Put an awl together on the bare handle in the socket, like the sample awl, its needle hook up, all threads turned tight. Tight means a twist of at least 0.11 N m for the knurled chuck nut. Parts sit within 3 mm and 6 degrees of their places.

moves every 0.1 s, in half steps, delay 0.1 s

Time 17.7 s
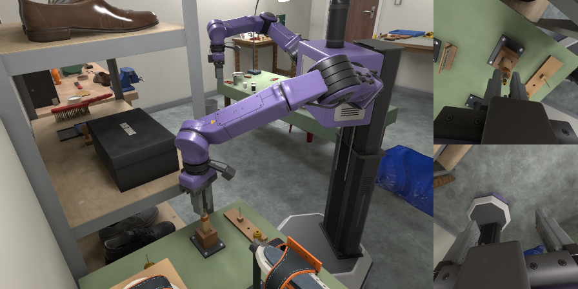C529 R498598584500600500493500600094e560545640 L481634402500600500560500580017e559550406

L506472504
L515450511
L544452531e551468479
L575476554
L598508570
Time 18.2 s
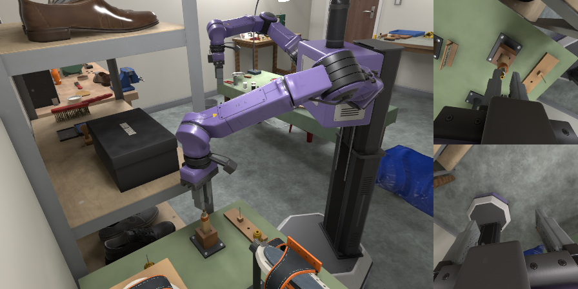C529 R498599584500600500493500600094e560545640 L484628404500600500560500580017e565546404

L607532576
L602558572
L590576563e541512476
L565582546
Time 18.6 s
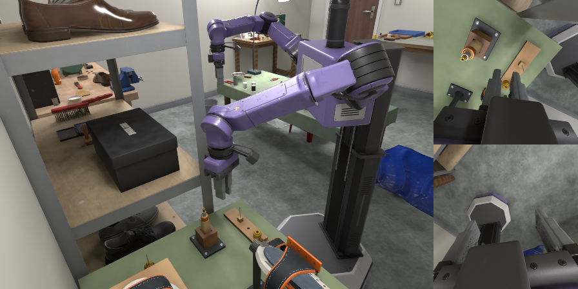C529 R498598584500600500493500600094e560545640 L500633415500600499560501580017e575544399

L538576528
L517554513
hold
L502512502
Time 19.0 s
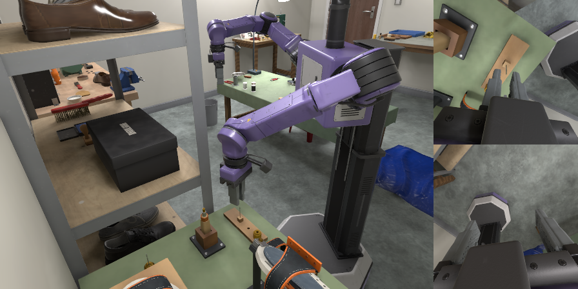C529 R498598584500600500493500600094e560546640 L506644420500600500560500580017e575546398

hold
hold
hold
L500522500
